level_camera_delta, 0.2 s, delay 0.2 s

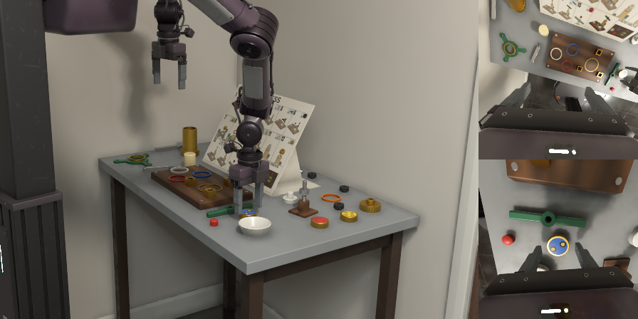R 35 597 1548, 0 100 0, 71 0 70, 66. L -207 312 1835, 0 100 0, 70 0 -72, 110. Base. Camera 630, 0 29 96, 100 -2 0

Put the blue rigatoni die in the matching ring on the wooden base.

R499514501500500500500 L500500500500500500500
